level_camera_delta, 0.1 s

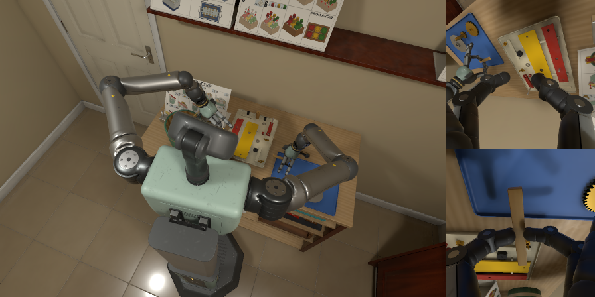R 390 1245 709, -20 98 6, -23 1 -97, 8, tips 0 -15 128, 23 94 136, 0 11 130, -23 91 138. L -1 1005 778, 46 88 -10, -56 37 74, 26, tips 0 23 145, 23 -102 129, 0 -21 146, -23 -103 129. Base. Camera 1327, 2 85 53, 100 -3 0

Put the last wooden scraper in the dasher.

R459464504511491517497t500501500i500502499m500498499r500500500 L544486477501471489501t500500500i500500500m500500500r500500500 B500500500
